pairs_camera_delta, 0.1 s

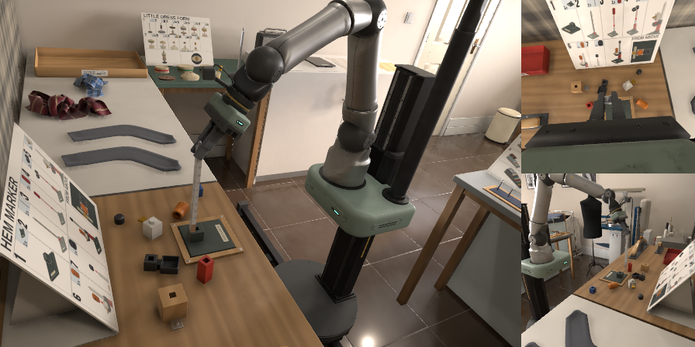R -132 -48 778, -62 76 18, -44 -52 73, 11. Camera 1471, 16 -84 -51

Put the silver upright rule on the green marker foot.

position x=+4 y=-10 z=+29 rotation rx=+0.2 ry=+0.2 rz=-0.1 grip=-11
